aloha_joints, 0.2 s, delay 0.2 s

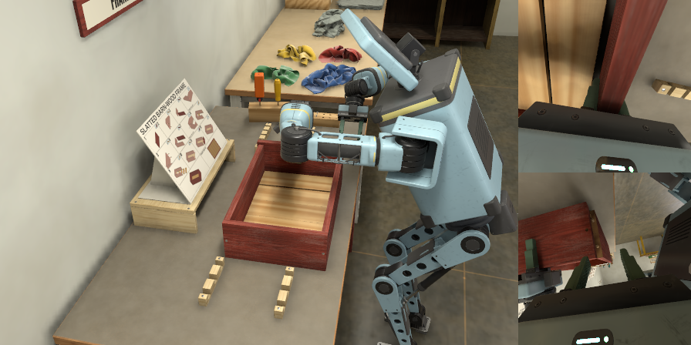R joints 96 62 -74 139 107 -46 146, 321 -73 157, -13 81 -57, -99 -16 0, 55. L joints 120 16 -97 94 -90 83 89, 490 18 76, 0 -1 -100, 17 -98 1, 19. Torso joints 370. Base. Camera -59 1610 1117, 35 -76 -55, -92 -39 -3
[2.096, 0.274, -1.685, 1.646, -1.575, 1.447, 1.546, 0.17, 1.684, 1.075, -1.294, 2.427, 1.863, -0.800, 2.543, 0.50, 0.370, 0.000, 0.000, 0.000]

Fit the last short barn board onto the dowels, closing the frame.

[2.094, 0.287, -1.686, 1.641, -1.576, 1.445, 1.528, 0.00, 1.682, 1.075, -1.295, 2.427, 1.862, -0.799, 2.542, 0.50, 0.370, 0.000, 0.000, 0.000]
